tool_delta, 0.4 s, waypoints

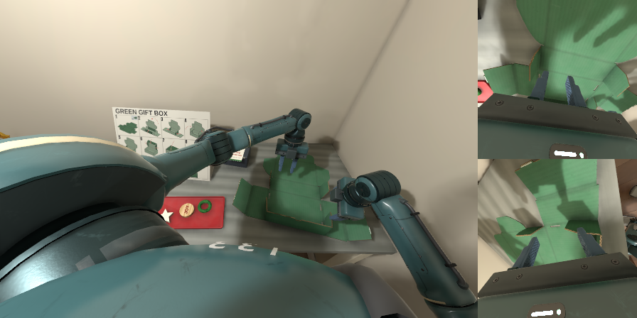R 324 495 272, 7 95 30, -26 30 -92, 75. L 193 488 431, -3 98 -18, 97 -2 -26, 34. Base. Head 36 45. Camera 1365, 0 71 71, 100 0 0

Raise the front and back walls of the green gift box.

R500503505500500500501 L521452524500490500496 B500500500
